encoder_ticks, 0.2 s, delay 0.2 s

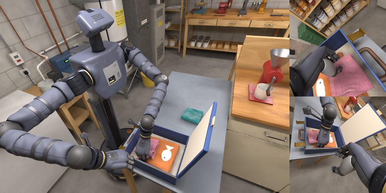R joints 107 87 -111 106 116 -58 -46, 451 -373 232, 0 0 -100, 54 84 0, 41, tips 15 19 124, 21 75 125, 4 75 125, -13 75 122, -27 77 109. L joints 65 -7 -92 71 68 -60 -6, 425 -193 46, -3 22 -97, -9 97 22, 17, tips 15 -31 124, 21 -63 125, 4 -63 125, -12 -63 121, -28 -65 110. Torso joints 742. Base. Camera 737 -539 854, -46 62 -64, 84 53 -9
3266,3033,790,3257,3368,1384,1522,41,15,19,124,21,75,125,4,75,125,-13,75,122,-27,77,109,2783,1970,1006,2858,2822,1370,1985,17,15,-31,124,21,-63,125,4,-63,125,-12,-63,121,-28,-65,110,742,0,0,2048

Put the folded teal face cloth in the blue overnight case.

3266,3033,790,3257,3368,1384,1522,41,15,19,124,21,74,125,4,75,125,-13,75,122,-27,77,109,2776,1986,1013,2878,2814,1393,1985,29,15,-26,125,21,-68,125,4,-69,125,-13,-70,121,-27,-72,110,742,0,0,2048
